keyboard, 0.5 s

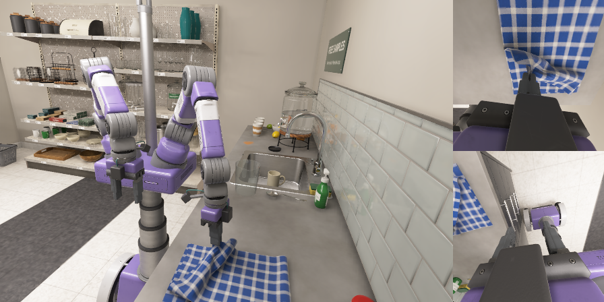R -280 401 664, 0 100 1, -97 0 22, 60. L -4 499 604, 5 100 -2, -39 0 -92, 3. Camera 584, 2 34 94, 100 -5 0

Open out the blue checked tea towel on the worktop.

R> d130 f53 s4 k13 q2 j3 x15 L> d103 r42 s40 k4 e20 l8
